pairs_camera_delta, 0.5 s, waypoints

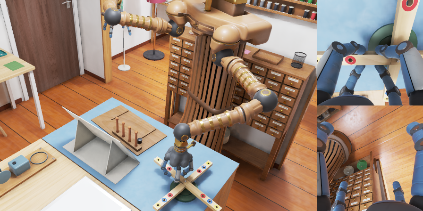R -325 -588 2311, -6 81 58, 34 -53 78, 195, tips 0 -110 179, 109 0 179, 0 109 179, -109 0 179. L 87 346 1482, -7 80 59, 100 5 4, 42, tips 0 30 178, 29 1 178, -1 -32 178, -31 -1 178. Base. Camera 1204, 5 -81 -58

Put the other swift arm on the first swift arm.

R: position x=+0 y=+0 z=+0 rotation rx=-0.1 ry=+0.0 rz=+0.0 | L: position x=-2 y=+6 z=+5 rotation rx=-1.7 ry=+0.8 rz=-1.5 grip=-15 thumb thumb_x=-1 thumb_y=-8 thumb_z=-4 index index_x=-8 index_y=-6 index_z=-3 middle middle_x=+6 middle_y=+10 middle_z=-4 ring ring_x=+9 ring_y=+7 ring_z=-4 | base forward=+0 left=+0 turn_left=+0.0
